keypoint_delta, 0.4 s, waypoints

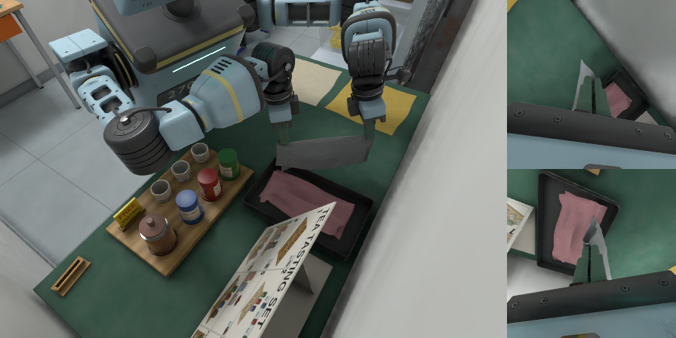R 55 552 534, 15 98 -11, -1 11 99, 1. L 271 551 541, 25 96 -10, 1 -11 -99, 2. Base. Camera 729, -3 78 62, 100 4 0

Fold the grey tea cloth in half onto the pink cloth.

R483497505488498488495499478 L481497459487498483495498473 B500500500
